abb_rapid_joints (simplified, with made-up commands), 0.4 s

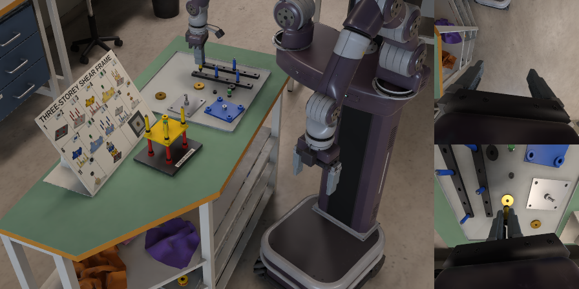R joints 80 26 49 80 -1 24 -18, 128 -562 909, 0 -1 -100, 87 49 -1, 11. L joints 4 31 7 104 0 38 -3, 461 213 1035, 0 0 -100, 0 100 0, 94. Torso joints 791. Base. Camera 1354 778 2031, -53 -55 -65, -70 71 -2
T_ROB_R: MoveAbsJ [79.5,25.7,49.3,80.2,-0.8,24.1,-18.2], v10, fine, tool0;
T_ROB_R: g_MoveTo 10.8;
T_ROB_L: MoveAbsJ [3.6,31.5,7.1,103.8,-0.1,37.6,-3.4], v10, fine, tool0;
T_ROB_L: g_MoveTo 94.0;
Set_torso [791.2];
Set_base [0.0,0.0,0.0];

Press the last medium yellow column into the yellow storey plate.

T_ROB_R: MoveAbsJ [64.5,20.8,49.7,84.9,0.3,24.4,-4.2], v300, fine, tool0;
T_ROB_R: g_MoveTo 0.0;
T_ROB_L: MoveAbsJ [3.6,31.5,7.1,103.8,-0.1,37.6,-3.5], v10, fine, tool0;
